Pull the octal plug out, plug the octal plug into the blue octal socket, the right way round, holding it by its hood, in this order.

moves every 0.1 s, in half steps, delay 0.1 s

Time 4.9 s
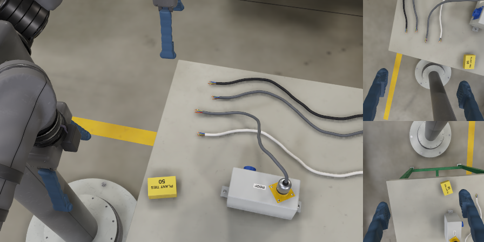C561 R442679323500600500513500599124e413635247 L486686409500600500487500401124e459648483

hold
R510506501504504501500
R527512501511512505494
R551524501520520511500
R571534501529528513494
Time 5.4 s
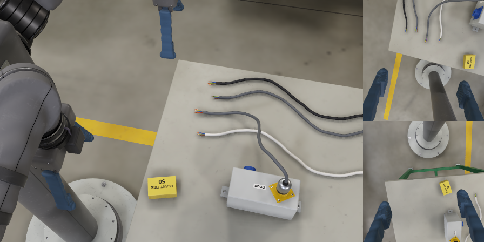C561 R445680323498600505518496598118e414638246 L486686409500600500487500401124e459648483

R592546502536536517500
R610558500543542519494
R626566498549548521500
R637574495550550523493
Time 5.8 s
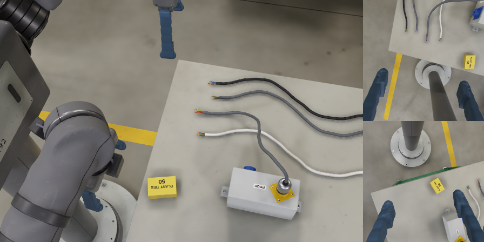C561 R460688323491596526539479590106e419652242 L486686409500600500487500401124e459648483

R643578495550552523500
R647580493550552523494
R647582493553554523500
R648582492553554523494
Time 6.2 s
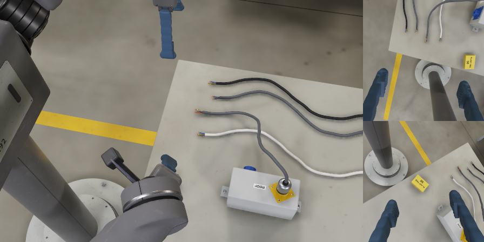C561 R482700322490584554564464568093e424670241 L486686409500600500487500401124e459648483

R647584490553554523500
R645584492552554521494
R643584495553554523500
R639582496553554523494
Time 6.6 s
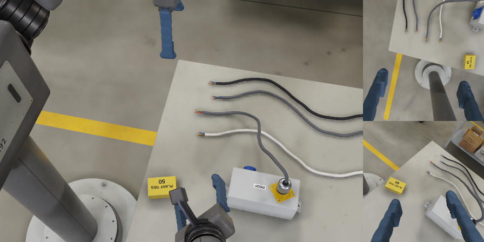C561 R505713321498565576584460536081e428687244 L486686409500600500487500401124e459648483

R633580499553554523500
R627578502553554523494
R620576507553556523500
R613572511553556523500
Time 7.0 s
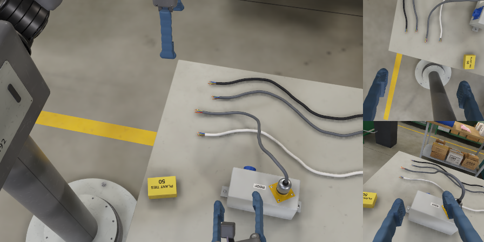C561 R524725321515542590594466501069e432703252 L486686409500600500487500401124e459648483

R602568514552554524500
R592562519550554523500
R578554522549550521500
R563544524543546519500
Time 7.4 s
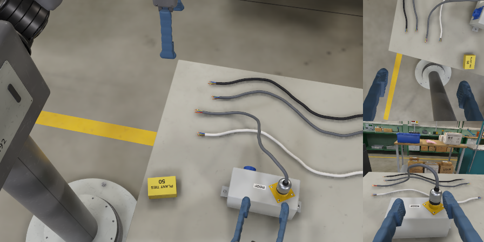C561 R539735324536521591593483468069e433717260 L486686409500600500487500401124e459648483

R547534523537540516500
R535522522531532513500
R523514516521524509500
R512506511514514505500
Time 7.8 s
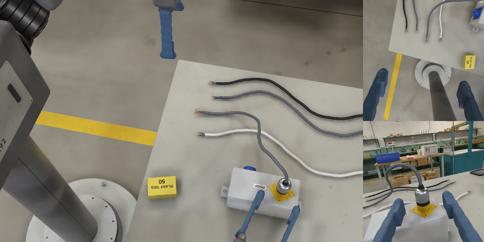C561 R545740327551509586586498449069e429727265 L486686409500600500487500401124e459648483

R506502505
hold
hold
hold
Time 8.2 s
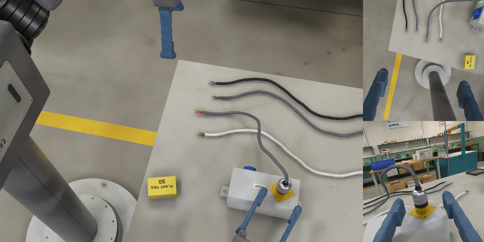C561 R546740327553507584585500447069e429729265 L486686409500600500487500401124e459648483

R500500503500500500493
R505500518
R509502537499500499483
R518504553
R524506562499502499485
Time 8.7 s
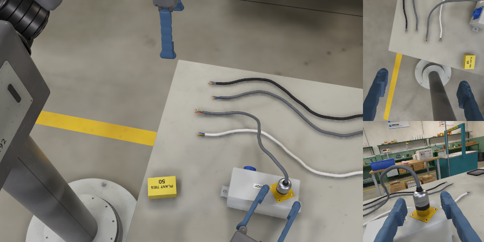C561 R547741332553507584585500447052e430729268 L486686409500600500487500401124e459648483

R524504556
R522504543
R515502525
R507502513
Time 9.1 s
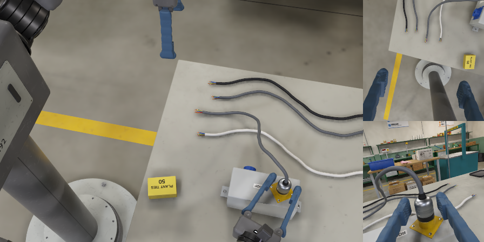C561 R551741339554507584584499446047e433729273 L486686409500600500487500401124e459648483

hold
R501500501500500500460
R500500500500500500460
R500500500500500500460
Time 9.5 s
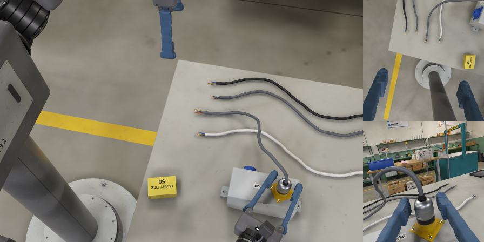C561 R551741340554507584584499446040e434729274 L486686409500600500487500401124e459648483

R500500500500500500460
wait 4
R504494498503500506500
R506488500504500507500
R500486503499500499500
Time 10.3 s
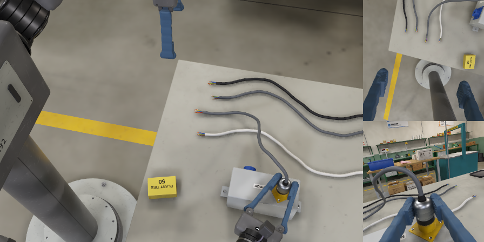C561 R551741340554507584584500446025e434728274 L486686409500600500487500401124e459648483

R495486506494500489500
R500486503498500493500
R504486498504500504500
R501486501503500500500
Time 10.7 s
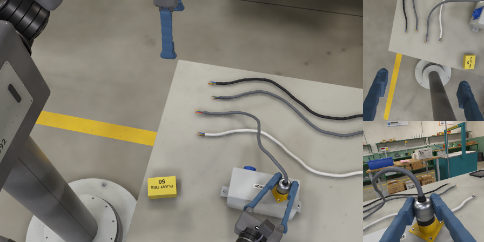C561 R551741340554508584584498446025e434729274 L487686409500600500487500401124e459648483

R496486504497500492500
R499486501498500496500
R504486498504500504500
R501486501503500503500
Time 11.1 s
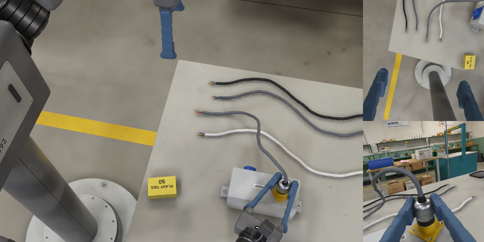C561 R551741340554508584584498446025e434729274 L487686409500600500487500401124e459648483

R496486504498500493500
R499486501498500496500
R504486498504500504500
R500486500503500503500
